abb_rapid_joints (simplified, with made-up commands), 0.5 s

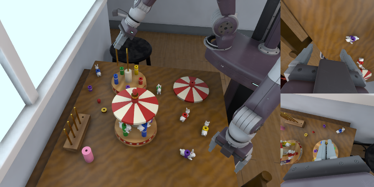R joints 50 16 23 105 78 15 82, 409 -520 233, 53 -24 -81, -42 -91 -1, 7. L joints -6 31 24 92 0 33 6, 466 144 127, 0 0 -100, 0 -100 0, 94. Torso joints 702. Base. Camera 921 199 829, -46 -50 -73, -73 68 0
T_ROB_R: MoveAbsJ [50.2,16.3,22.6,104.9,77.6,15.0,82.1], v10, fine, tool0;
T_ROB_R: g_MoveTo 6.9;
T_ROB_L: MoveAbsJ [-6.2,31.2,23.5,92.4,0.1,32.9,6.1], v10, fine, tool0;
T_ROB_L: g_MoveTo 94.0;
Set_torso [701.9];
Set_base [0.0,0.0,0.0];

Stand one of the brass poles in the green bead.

T_ROB_R: MoveAbsJ [54.3,12.1,35.9,100.0,88.7,15.8,67.7], v150, fine, tool0;
T_ROB_R: g_MoveTo 0.3;
T_ROB_L: MoveAbsJ [-6.2,31.2,23.5,92.5,0.0,32.8,6.2], v10, fine, tool0;
